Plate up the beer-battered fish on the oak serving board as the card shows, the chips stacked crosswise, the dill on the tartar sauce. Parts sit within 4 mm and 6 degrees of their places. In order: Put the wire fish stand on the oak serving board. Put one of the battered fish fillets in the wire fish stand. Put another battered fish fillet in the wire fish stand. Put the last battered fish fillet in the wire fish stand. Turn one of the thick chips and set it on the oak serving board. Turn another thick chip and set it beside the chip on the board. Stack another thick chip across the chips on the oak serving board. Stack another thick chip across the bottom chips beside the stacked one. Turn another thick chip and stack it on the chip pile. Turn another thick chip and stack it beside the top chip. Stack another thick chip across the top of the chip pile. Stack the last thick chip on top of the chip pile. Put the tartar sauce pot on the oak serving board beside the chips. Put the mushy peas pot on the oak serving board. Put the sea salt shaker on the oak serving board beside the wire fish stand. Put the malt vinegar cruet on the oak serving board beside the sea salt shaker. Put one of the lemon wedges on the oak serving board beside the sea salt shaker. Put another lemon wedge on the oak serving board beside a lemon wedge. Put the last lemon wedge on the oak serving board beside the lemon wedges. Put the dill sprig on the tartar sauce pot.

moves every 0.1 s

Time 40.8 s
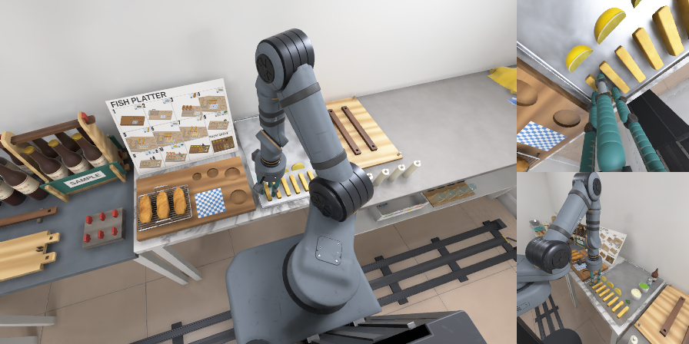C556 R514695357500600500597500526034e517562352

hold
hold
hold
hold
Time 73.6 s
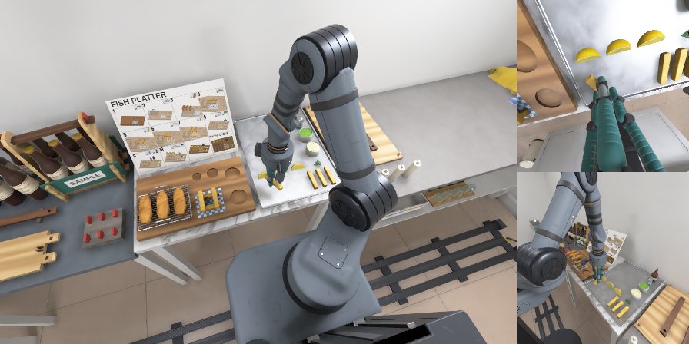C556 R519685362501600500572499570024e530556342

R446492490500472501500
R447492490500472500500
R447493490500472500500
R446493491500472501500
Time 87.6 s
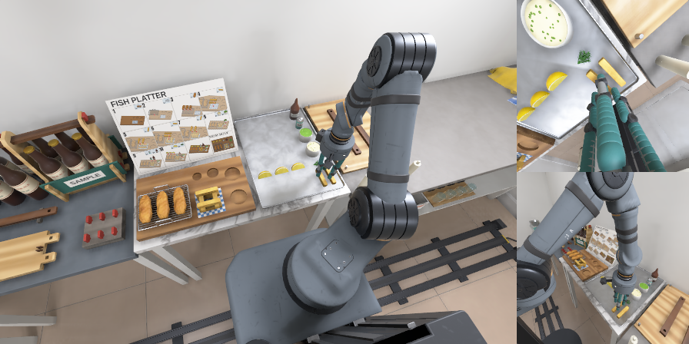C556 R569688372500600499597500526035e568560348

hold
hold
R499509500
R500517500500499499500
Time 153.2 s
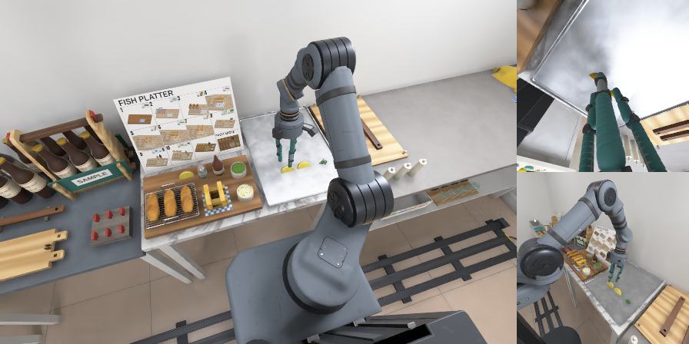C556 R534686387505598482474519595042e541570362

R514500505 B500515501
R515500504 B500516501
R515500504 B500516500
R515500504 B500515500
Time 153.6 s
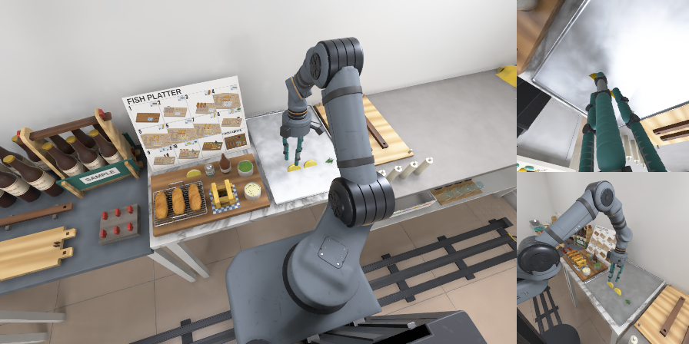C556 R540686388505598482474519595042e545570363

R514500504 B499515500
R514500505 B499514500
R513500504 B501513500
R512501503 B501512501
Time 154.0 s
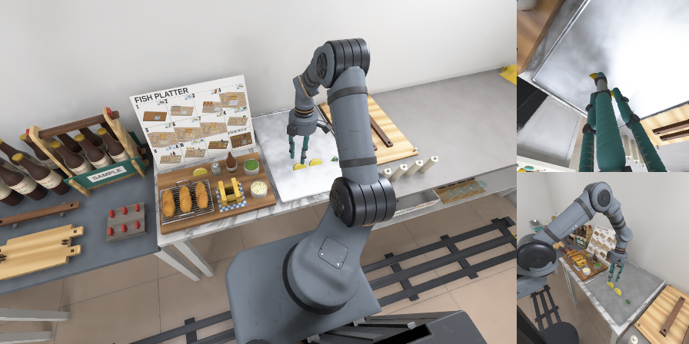C556 R547686390505598482474519595042e549571363

R511501504 B499511500
R509499502 B499509500
R507499501 B500507500
R505500502 B500506500
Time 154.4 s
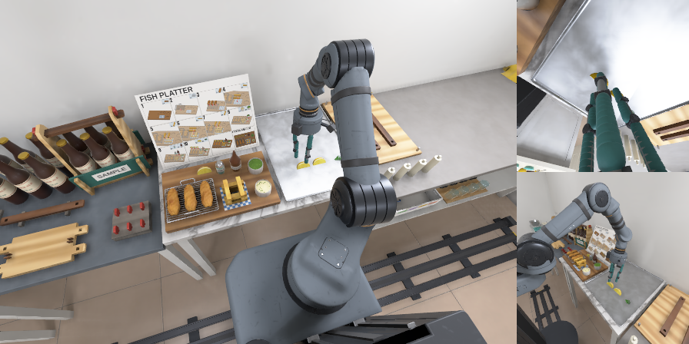C556 R551686391505598482474519595042e552571364

R503501502
hold
hold
hold
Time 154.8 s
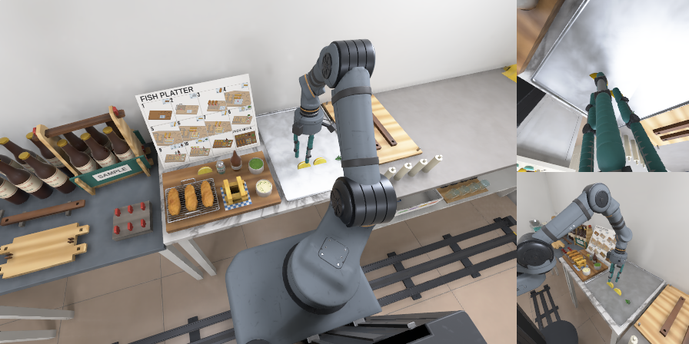C556 R551686391505598482474519595042e551571364

hold
hold
hold
hold
R500510498
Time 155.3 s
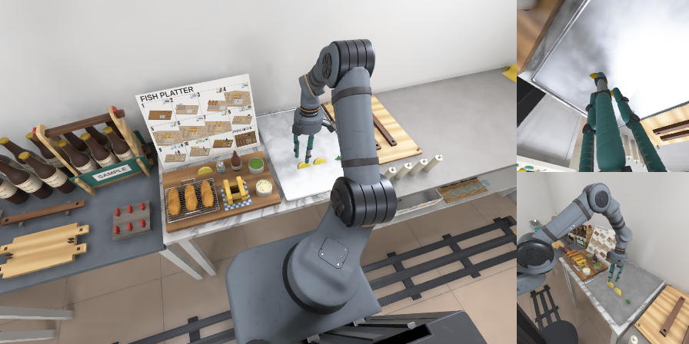C556 R551686391505598482474519595042e552571364

R500519497
R500519497
R500514497
R501508498
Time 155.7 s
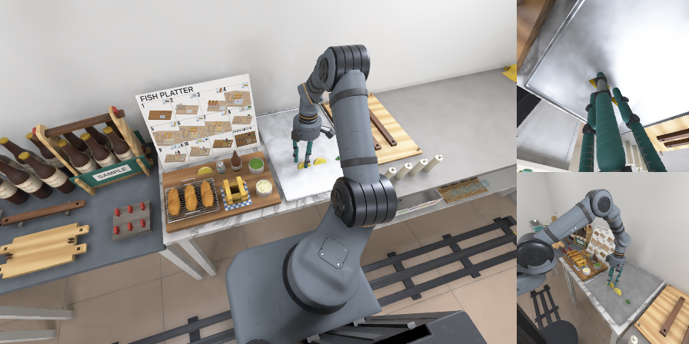C556 R551694390505598482474519595042e551576366

hold
R500500500
hold
R500500500500500500479
hold
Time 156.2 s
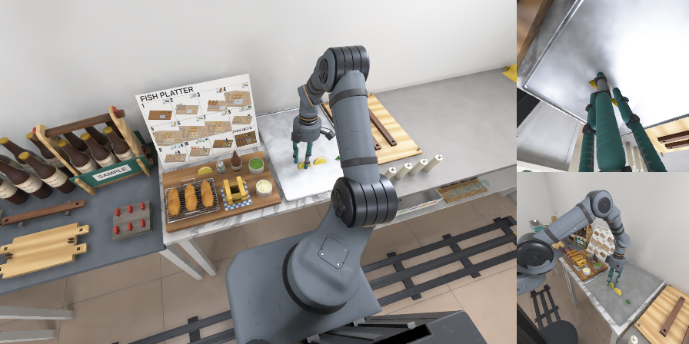C556 R551694390505598482474519595041e551576366

hold
hold
hold
hold
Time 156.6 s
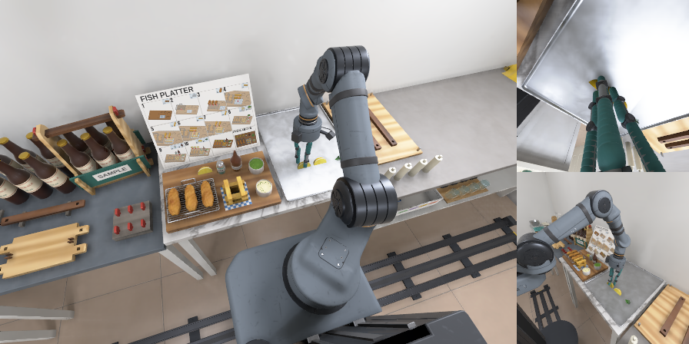C556 R551694390505598482474519595026e551576366

R500498500500500500494
R500490500
R499480499
R494465499
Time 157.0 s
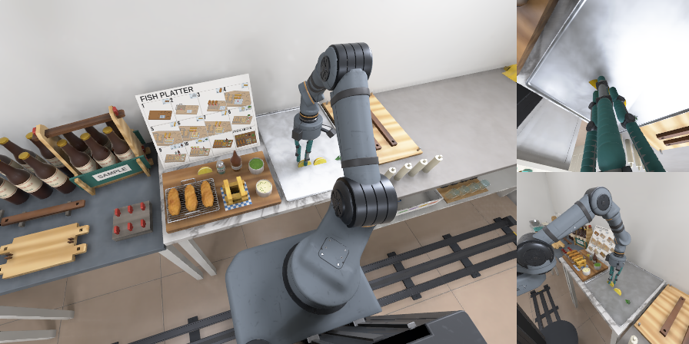C556 R551690390505598482474518595025e552573364

R486453498
R473451496
R460456495
R449467494
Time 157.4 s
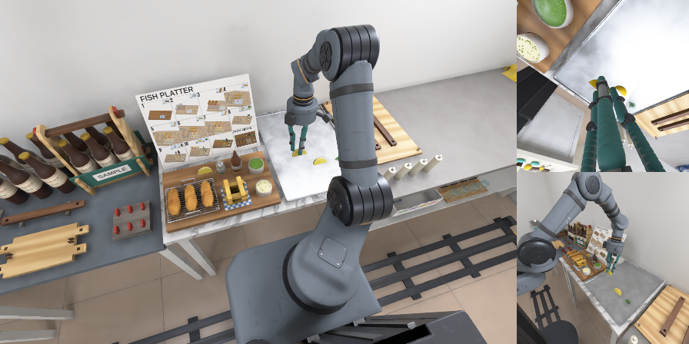C556 R540670389505598483474518595025e546560356

R442478493
R439487493
R437492493
R437495493
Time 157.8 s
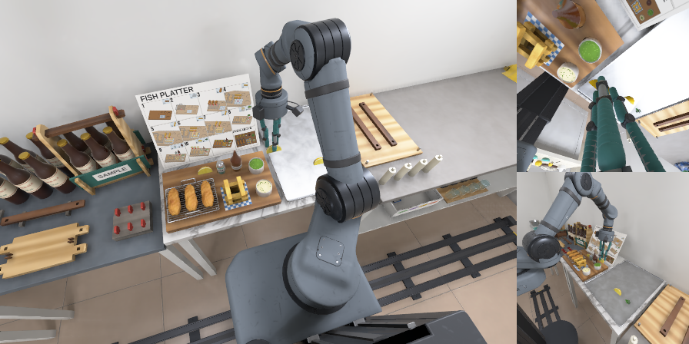C556 R514662386505598482474519595025e530558353

R437495493
R438494492
R438494492
R438495493e462513499
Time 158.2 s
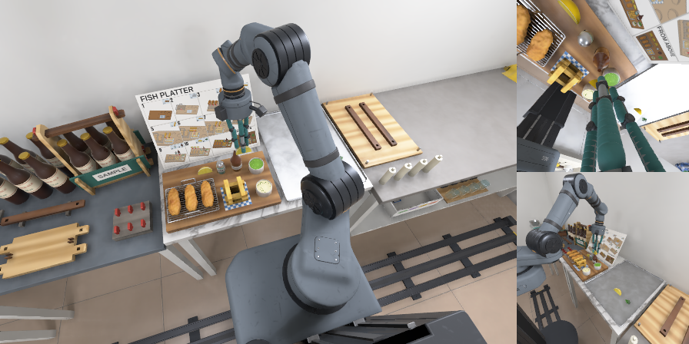C556 R486660383506598481474519595025e512561353

R437495493
R438497493
R438500493
R439509493
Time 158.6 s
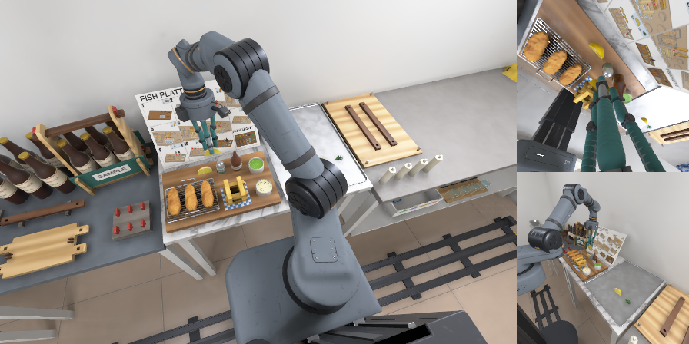C556 R459658380505598481474520595025e493568353

R443519493
R451534495
R463545497
R478548499
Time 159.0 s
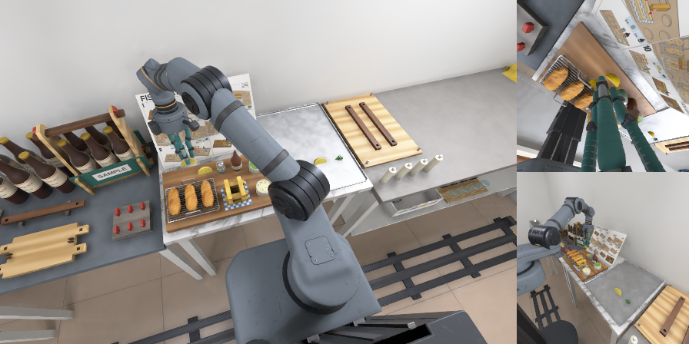C556 R439669377506598481474520594025e475583353

R490544501
R497531501
R500518501
R501508501
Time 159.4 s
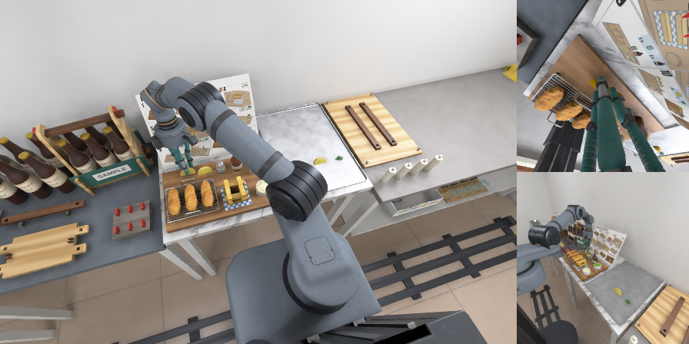C556 R434686377505598481474519595025e472592354

hold
hold
hold
hold
R500504500
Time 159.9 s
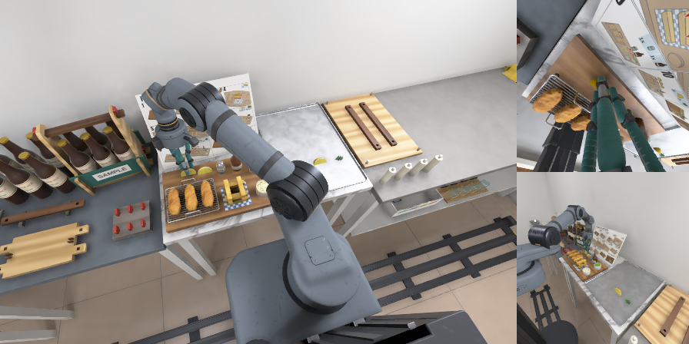C556 R434687377505598481474519595025e472592355

R500508500499500500500
R499509500
R499507500
hold
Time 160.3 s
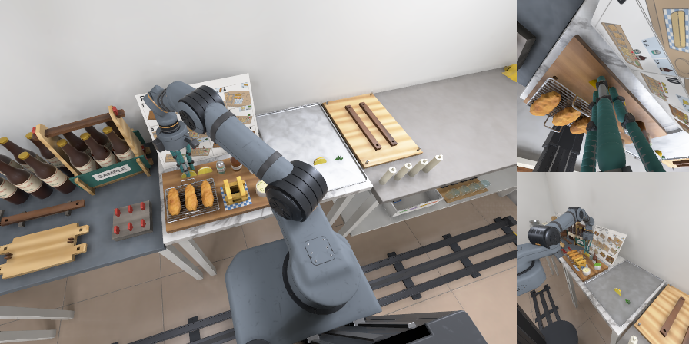C556 R434690377505598480474520594025e471594355

hold
R500500500
hold
hold
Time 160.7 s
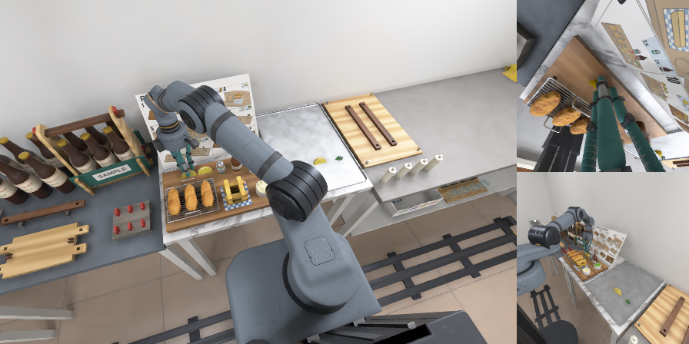C556 R434689377505598481474520594025e471594355

hold
R500500500500500500516
hold
hold
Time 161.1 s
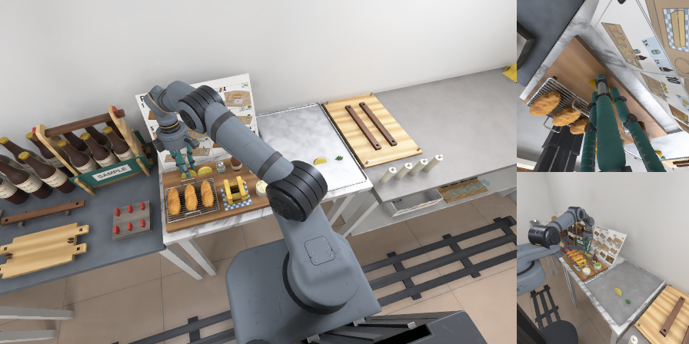C556 R434689377505598481474520594037e471594355

hold
hold
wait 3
R500492500
R501481500
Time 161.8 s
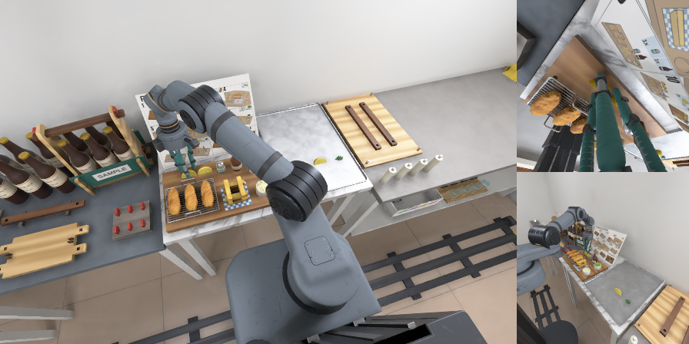C556 R434688377505598481474520594041e471593355

R505466501
R511454502
R524450505
R538455507
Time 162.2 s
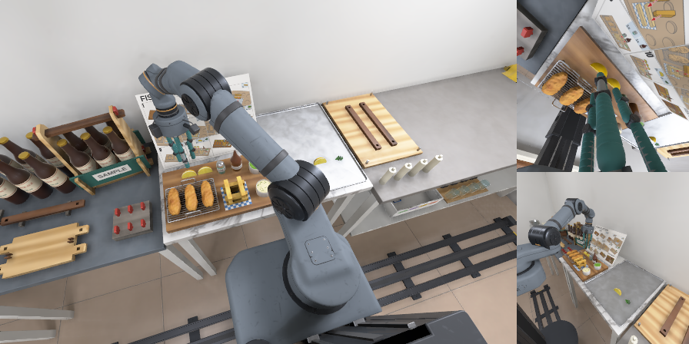C556 R437673377504598481474519595041e478580353

R550468509
R558481510
R562491511
R563498511
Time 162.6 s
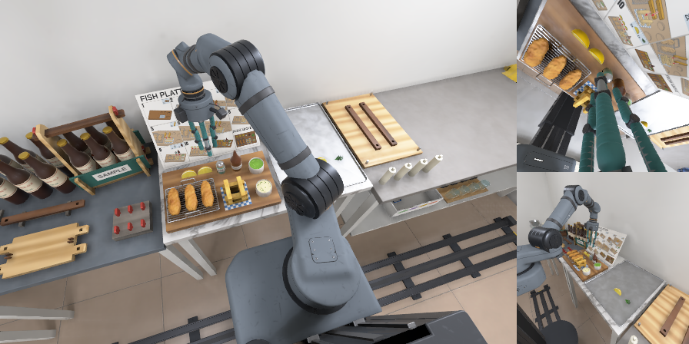C556 R463660382504598481474519595041e496567354

R563502511
R563502511
R563502511
R562502511
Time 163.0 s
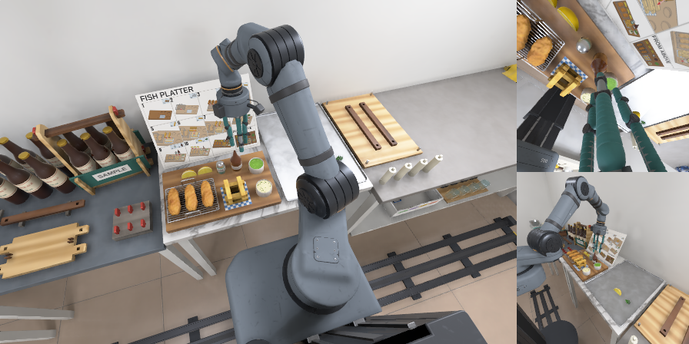C556 R491661387504598481474519595041e514561356

R561502512e539497504
R561502512e539499504
R562502511500500499500
R562501511
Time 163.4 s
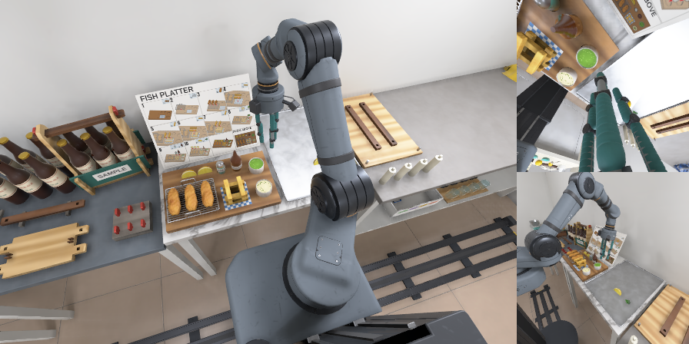C556 R518662392505598481474519595041e532560357

R561501512
R561503512
R561506511
R560511509
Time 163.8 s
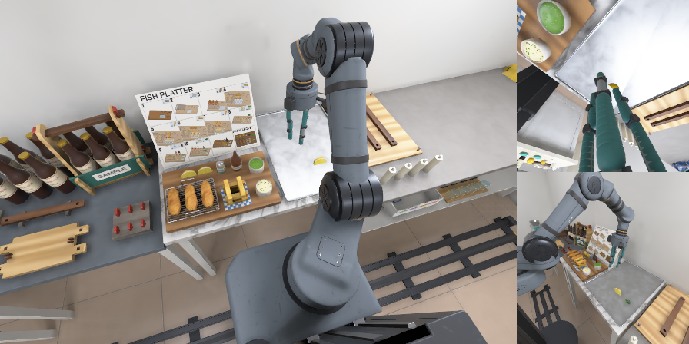C556 R545663396505598481474520595041e547562359

R556523506
R548533503
R532539499
R518540496
